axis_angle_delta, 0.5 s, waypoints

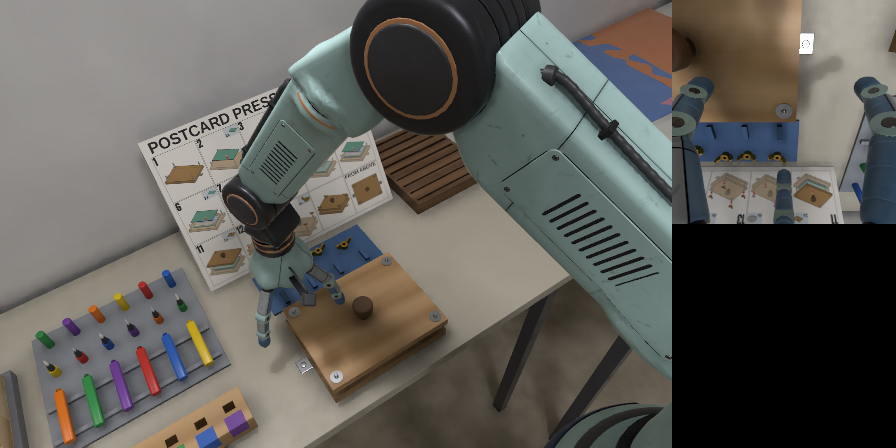R 465 262 868, -1 0 -100, 40 92 0, 141, tips 0 -78 148, 68 39 148, -68 39 148. Base. Camera 0 334 1559, 63 -22 -75, -42 -90 -8

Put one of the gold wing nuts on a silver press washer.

position: 0.5 -0.4 0.0; rotation: 0.00 0.00 -1.00 4.0; gripper: 12.3; thumb: 0.0 1.0 -0.1; index: -0.8 -0.4 -0.1; middle: 0.7 -0.4 -0.2
base: 0.0 0.0 0.0
